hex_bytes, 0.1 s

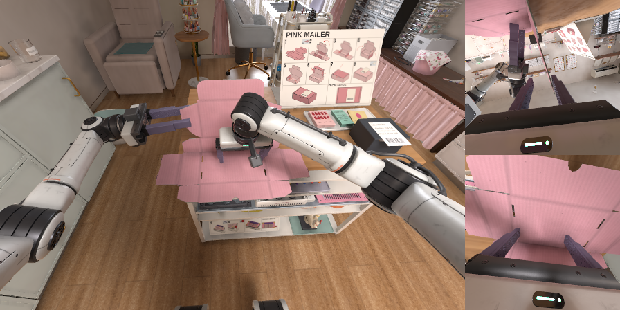R 29 464 405, -2 94 35, -100 0 -6, 120. L -133 323 442, 99 -10 12, -12 -6 99, 50. Base. Head -3 48. Camera 1182, 0 74 67, 100 0 0

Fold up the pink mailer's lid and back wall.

8008008008008008001057C981E7467B28068089CB800800800800800
